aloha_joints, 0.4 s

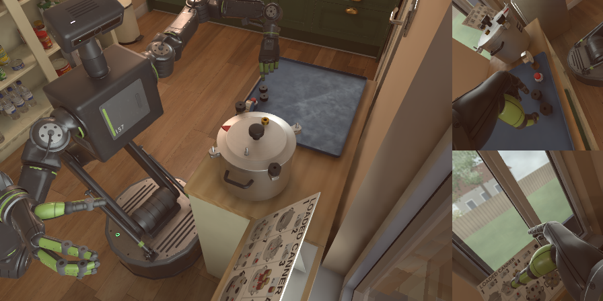R joints 48 56 13 120 60 -78 88, 475 -339 413, 69 68 -25, 72 -66 20, 96, tips 15 -12 123, 21 106 124, 4 106 125, -13 107 122, -28 104 102. L joints 72 108 -71 91 132 -85 -83, 275 530 103, 2 1 -100, -42 91 0, 29, tips 15 -16 124, 15 -77 125, 6 -44 74, -10 -40 66, -21 -39 60. Torso joints 298. Base. Camera 815 -396 898, -41 50 -77, 80 60 -4
[1.254, 1.890, -1.235, 1.587, 2.305, -1.485, -1.446, 0.30, 0.015, -0.016, 0.124, 0.015, -0.077, 0.125, 0.006, -0.044, 0.074, -0.010, -0.040, 0.066, -0.021, -0.039, 0.060, 0.842, 0.971, 0.219, 2.099, 1.038, -1.363, 1.538, 1.00, 0.015, -0.012, 0.123, 0.021, 0.106, 0.124, 0.004, 0.106, 0.125, -0.013, 0.107, 0.122, -0.028, 0.104, 0.102, 0.298, 0.000, 0.000, 0.000]

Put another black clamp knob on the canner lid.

[1.231, 1.883, -1.314, 1.564, 2.312, -1.434, -1.508, 0.30, 0.016, -0.016, 0.124, 0.015, -0.077, 0.125, 0.006, -0.044, 0.074, -0.010, -0.041, 0.066, -0.021, -0.039, 0.060, 0.842, 0.971, 0.219, 2.099, 1.038, -1.363, 1.538, 1.00, 0.015, -0.012, 0.123, 0.021, 0.106, 0.124, 0.004, 0.106, 0.125, -0.013, 0.107, 0.122, -0.028, 0.104, 0.102, 0.298, 0.000, 0.000, 0.000]
